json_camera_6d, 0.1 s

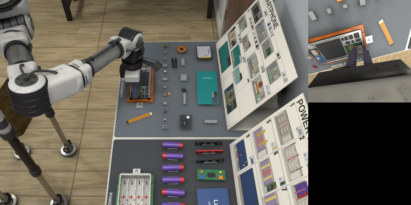R -66 -40 1178, 3 69 72, -3 72 -69, 18. Base. Camera 936, -4 -61 -79
{"arm": {"position": [-0.066, -0.040, 1.178], "rotation": [0.999, 0.000, -0.044, -0.031, 0.723, -0.691], "gripper": 0.018}, "base": [0.000, 0.000, 0.000]}

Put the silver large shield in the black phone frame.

{"arm": {"position": [-0.067, -0.038, 1.180], "rotation": [0.999, 0.000, -0.044, -0.031, 0.723, -0.690], "gripper": 0.015}, "base": [0.000, 0.000, 0.000]}
